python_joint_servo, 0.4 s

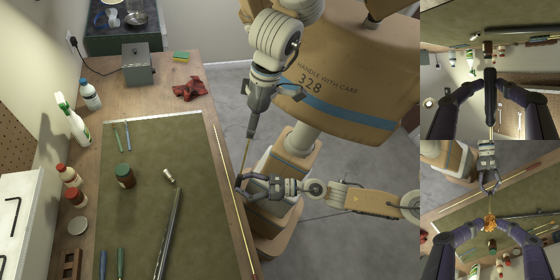R joints 142 8 -115 90 -72 51 152, 370 -122 464, 1 3 -100, 95 30 2, 15, tips 0 -16 146, 0 16 146. L joints 56 14 -120 89 31 -14 -30, 372 -106 165, 41 -88 -25, 91 42 0, 13, tips 0 15 145, 0 -14 146. Torso joints 720. Camera 744 -20 918, -51 -29 -81, -55 83 5
right.servo_j([2.484, 0.139, -2.003, 1.573, -1.260, 0.889, 2.652])
right.gripper.move(0.015)
right.move_thumb(0.000, -0.016, 0.146)
right.move_index(0.000, 0.016, 0.146)
left.servo_j([0.982, 0.245, -2.097, 1.556, 0.540, -0.242, -0.530])
left.gripper.move(0.013)
left.move_thumb(0.000, 0.015, 0.145)
left.move_index(0.000, -0.014, 0.146)
torso.move(0.720)

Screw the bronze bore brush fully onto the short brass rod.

right.servo_j([2.486, 0.137, -2.004, 1.570, -1.262, 0.893, 2.650])
right.gripper.move(0.028)
right.move_thumb(0.000, -0.023, 0.146)
right.move_index(0.000, 0.023, 0.147)
left.gripper.move(0.000)
left.move_thumb(0.000, -0.010, 0.131)
left.move_index(0.000, 0.026, 0.122)
